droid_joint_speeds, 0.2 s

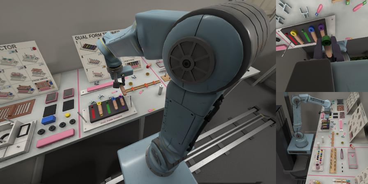R joints -4 1 13 114 -22 77 -4, 397 103 137, 0 -1 -100, 0 -100 1, 21. Torso joints 296. Base. Camera 12 155 502, 61 -26 -75, -38 -92 0

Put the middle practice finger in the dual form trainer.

[-0.36, 0.30, 0.30, 0.09, 0.06, -0.46, 0.89, 0.84, 0.000, 0.000, 0.000, 0.00]
